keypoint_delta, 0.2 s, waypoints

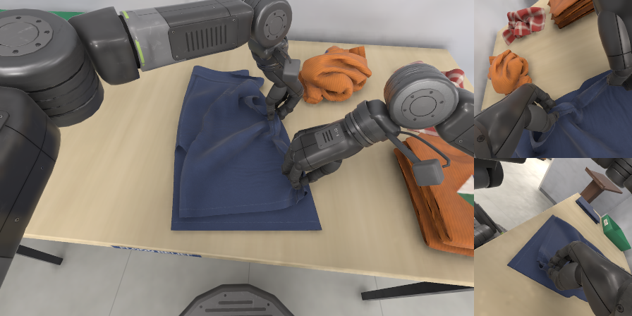R 131 402 216, 0 100 0, -100 0 -6, 0, tips 16 49 120, 22 59 126, 4 55 124, -13 53 122, -27 55 109. L 83 398 386, -29 95 -9, -91 -31 -29, 0, tips 17 -45 122, 20 -60 126, 4 -55 124, -12 -51 122, -28 -53 109. Base. Head -1 46. Camera 440, 0 83 56, 100 0 0

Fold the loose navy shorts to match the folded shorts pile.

R502487488505501500496501499t502517491i498483493m501494498r500499500l500500500 L500500500t502478489i500521492m500506497r500499500l500500500 B500500500
